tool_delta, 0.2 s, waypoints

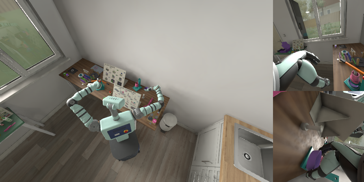R 181 1267 935, -28 67 69, -93 1 -38, 60, tips 13 3 105, 17 73 105, 3 78 105. L -533 990 784, -14 82 56, 99 11 8, 56, tips 13 -5 104, 17 -74 105, 4 -74 105. Base. Camera 1370, 1 82 58, 100 -2 0

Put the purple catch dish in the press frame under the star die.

R501499499500500500485t500510500i500492500m500497500 L500502498500500500501t500500500i500500500m500500500 B500500500
